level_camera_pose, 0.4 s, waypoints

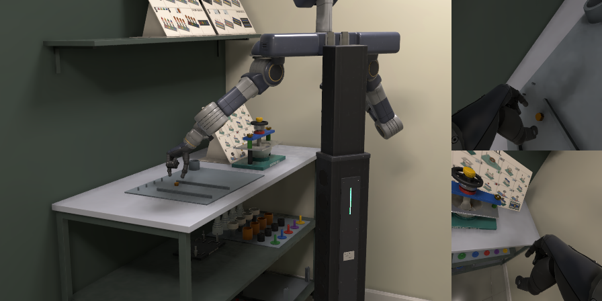R 473 432 2800, -1 100 0, -37 0 93, 28, tips 15 17 125, 15 76 126, 6 44 74, -10 40 66, -22 39 60. L -208 590 2419, -13 96 -23, 87 0 -50, 28, tips 15 -17 125, 15 -77 125, 7 -43 74, -10 -40 66, -21 -39 59. Base. Camera 644, 0 20 98, 100 1 0
R618608950499600500463500593028t500500500i500500500m500500500r500500500l500500500 L448648855487596477587500450028t500500500i500500500m500500500r500500500l500500500 B500500500

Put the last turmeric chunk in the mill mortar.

Rl500500499 L448652855487596477587500450019t500493500i500507500
